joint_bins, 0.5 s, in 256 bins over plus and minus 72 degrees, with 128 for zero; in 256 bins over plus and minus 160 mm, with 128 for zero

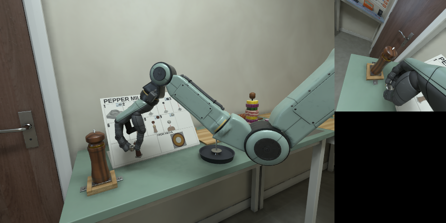R joints -2 33 98 5 -95 -6, 734 56 113, 0 0 -100, 99 17 0, 16, tips 20 38 148, 31 74 150, 8 73 150, -14 50 70. Torso joints 589. Base. Camera 404 488 325, 40 -90 -19, -92 -39 -6

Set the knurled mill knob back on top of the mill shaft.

134 155 107 152 116 99 2 128 129 128 128 127 128 128 128 128 128 129 127 128 128 128 128
